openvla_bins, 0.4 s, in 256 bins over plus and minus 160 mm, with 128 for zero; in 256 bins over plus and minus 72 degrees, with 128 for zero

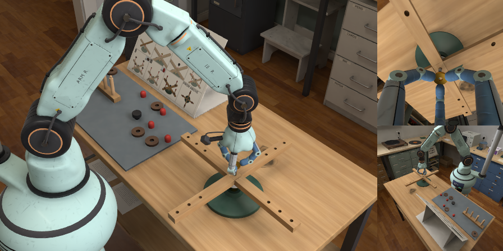R 132 113 1268, 0 76 65, 32 -62 72, 22, tips 0 -19 132, 16 9 132, -17 9 132. Base. Camera 1039, -1 -76 -65

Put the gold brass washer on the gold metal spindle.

128 131 130 128 127 128 12 128 128 128 128 128 128 128 128 128 128 128 128
